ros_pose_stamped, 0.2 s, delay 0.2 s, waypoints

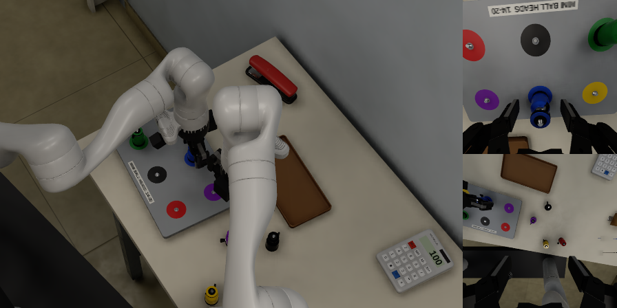R 378 -263 302, 0 0 -100, 0 -100 0, 85. L 484 -24 55, 2 -1 -100, 36 93 0, 65. Camera -112 -672 1594, 37 33 -87, 70 -71 3
right_pose: {position: {x: 0.3776, y: -0.2630, z: 0.3024}, orientation: {x: -1.000, y: 0.000, z: 0.000, w: 0.000}}
right_gripper: {position: 0.0853}
left_pose: {position: {x: 0.4843, y: -0.0241, z: 0.0550}, orientation: {x: 0.185, y: 0.983, z: -0.002, w: 0.008}}
left_gripper: {position: 0.0651}

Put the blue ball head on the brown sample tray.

right_pose: {position: {x: 0.3775, y: -0.2629, z: 0.3024}, orientation: {x: -1.000, y: 0.000, z: 0.000, w: 0.000}}
right_gripper: {position: 0.0854}
left_pose: {position: {x: 0.4847, y: -0.0238, z: 0.0553}, orientation: {x: 0.329, y: 0.944, z: -0.009, w: 0.024}}
